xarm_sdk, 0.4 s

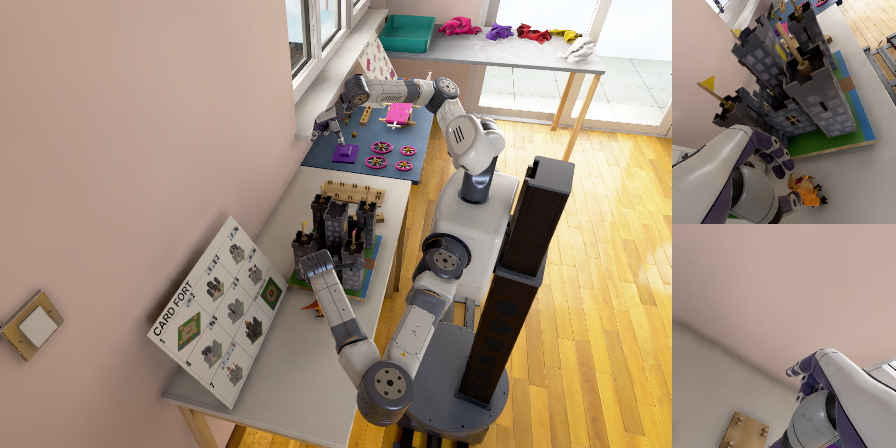R 598 -219 272, 0 0 -100, 100 8 0, 70, tips 15 -12 123, 16 101 125, 7 44 75, -9 40 66, -21 39 59. L 366 272 120, 0 0 -100, -57 82 0, 22, tips 15 -28 124, 24 -67 126, 7 -64 126, -10 -40 66, -22 -39 59. Base. Camera -45 977 1060, 35 -67 -65, -90 -44 -2
right.set_servo_cartesian([597.7, -218.6, 272.1, 179.9, 0.2, 94.8])
right.set_gripper_position(617)
right.move_thumb(15.0, -12.2, 123.0)
right.move_index(15.5, 101.4, 125.1)
right.move_middle(6.6, 43.6, 74.6)
right.move_ring(-9.5, 39.7, 66.2)
right.move_little(-21.2, 38.8, 59.3)
left.set_servo_cartesian([365.7, 272.1, 119.8, -179.9, 0.0, -145.5])
left.set_gripper_position(197)
left.move_thumb(15.4, -28.4, 124.4)
left.move_index(23.9, -66.8, 125.6)
left.move_middle(6.6, -64.4, 125.7)
left.move_ring(-9.7, -40.2, 65.9)
left.move_little(-21.6, -38.8, 59.5)
base.move(0.0, 0.0, 0.0)

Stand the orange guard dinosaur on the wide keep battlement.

right.set_servo_cartesian([597.6, -218.6, 272.1, 179.9, 0.2, 94.8])
right.set_gripper_position(618)
right.move_thumb(15.0, -12.3, 123.1)
right.move_index(15.3, 104.8, 124.2)
right.move_ring(-9.5, 39.7, 66.4)
right.move_little(-21.0, 38.8, 59.3)
left.set_servo_cartesian([366.1, 271.6, 101.1, -180.0, -0.1, -145.1])
left.set_gripper_position(62)
left.move_thumb(14.5, -35.2, 124.4)
left.move_index(23.9, -57.7, 125.7)
left.move_middle(6.6, -54.9, 125.7)
left.move_ring(-9.7, -40.7, 65.3)
left.move_little(-21.0, -38.9, 58.9)
base.move(0.0, -0.1, 0.0)
